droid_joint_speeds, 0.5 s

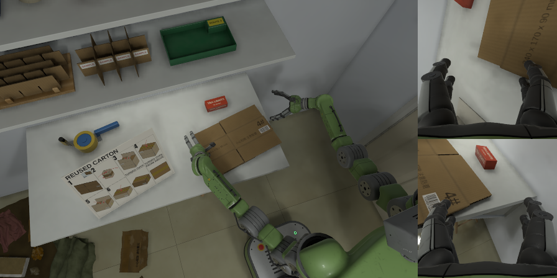R joints 10 47 7 36 79 -79 16, 788 -126 74, 52 69 -51, 86 -43 29, 126, tips 18 -74 147, 18 74 147, -18 74 147, -18 -74 147. L joints 22 8 57 37 47 -77 16, 711 348 64, 67 -14 -73, -72 -37 -59, 126, tips 18 74 147, 18 -74 147, -18 -74 147, -18 73 147. Torso joints 663. Base. Camera 187 501 1335, 39 -16 -91, -35 -93 1

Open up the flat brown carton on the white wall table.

[-0.08, 0.02, -0.07, -0.06, -0.03, 0.15, -0.10, 0.00, 0.000, 0.000, 0.000, 0.000, 0.000, 0.000, 0.000, 0.000, 0.000, 0.000, 0.000, 0.000, -0.01, 0.02, -0.02, -0.02, 0.00, 0.03, 0.02, 0.00, 0.000, 0.000, 0.000, 0.000, 0.000, 0.000, 0.000, 0.000, 0.000, 0.000, 0.000, 0.000, 0.000, 0.000, 0.000, 0.000]
